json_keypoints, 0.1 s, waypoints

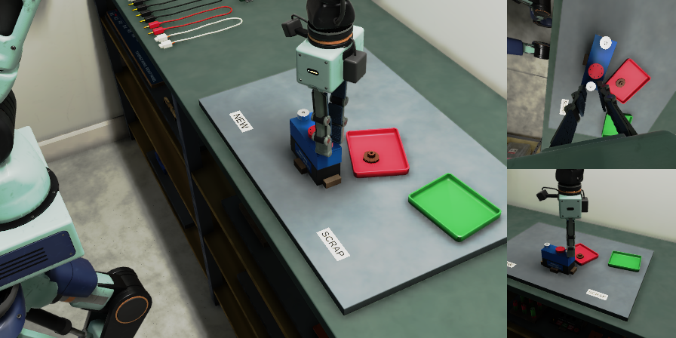R 514 -150 112, 0 0 -100, 89 45 0, 26. Base. Camera 78 -808 761, 31 68 -67, 88 -47 -7
{"arm": {"points": [513.6, -149.8, 232.4, 493.4, -160.1, 112.3, 534.7, -139.6, 112.5]}, "base": [0.0, 0.0, 0.000]}

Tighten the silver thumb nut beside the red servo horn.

{"arm": {"points": [515.2, -149.5, 233.1, 502.5, -161.8, 113.0, 528.9, -137.1, 113.2]}, "base": [0.2, 0.0, 0.000]}
